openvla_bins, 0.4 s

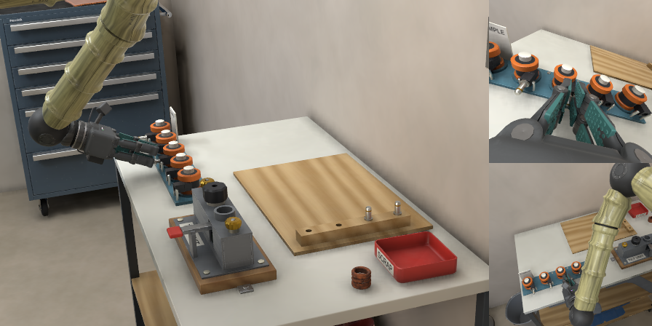R -222 -21 1767, 89 25 38, 29 35 -89, 10. Camera 686, -6 -92 -38

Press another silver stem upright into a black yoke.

142 129 132 128 128 128 0
